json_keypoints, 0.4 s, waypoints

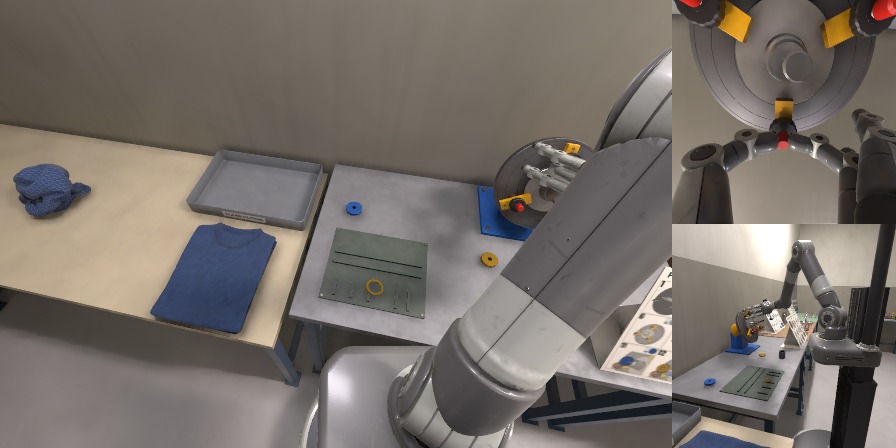R 578 -432 1171, 93 -16 -33, 18 98 2, 10, tips 0 -19 157, 30 97 176, 0 15 159, -30 95 176. Base. Head 0 54. Camera 13 157 1694, 59 0 -81, 0 -100 0
{"arm": {"points": [466.3, -412.6, 1210.9, 574.9, -447.2, 1170.4, 580.3, -417.6, 1171.0], "thumb": [0.0, -18.7, 156.8], "index": [30.3, 96.8, 175.9], "middle": [0.0, 14.7, 159.0], "ring": [-30.3, 94.7, 176.0]}, "base": [0.0, 0.0, 0.000], "head": [-0.001, 0.940]}

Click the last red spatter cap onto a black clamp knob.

{"arm": {"points": [475.0, -414.7, 1207.3, 584.5, -444.3, 1166.9, 588.1, -424.6, 1167.3], "thumb": [0.0, -9.2, 152.7], "index": [30.3, 94.9, 176.2], "middle": [0.0, -2.8, 149.9], "ring": [-30.3, 94.7, 175.9]}, "base": [-0.1, 0.0, 0.000]}
